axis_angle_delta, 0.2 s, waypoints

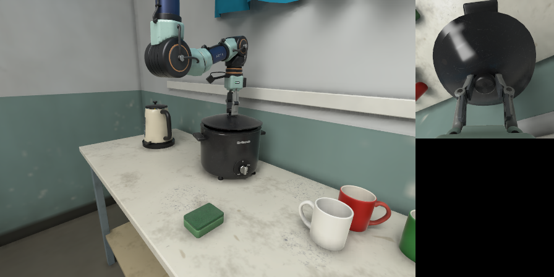R 219 -161 250, 0 0 -100, 92 38 0, 43. Base. Camera -600 -151 396, 95 10 -31, 11 -99 1

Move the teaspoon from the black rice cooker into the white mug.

position: -2.7 -3.9 1.5; rotation: -0.59 -0.12 -0.80 0.1; gripper: 3.3
base: 0.0 0.0 0.0
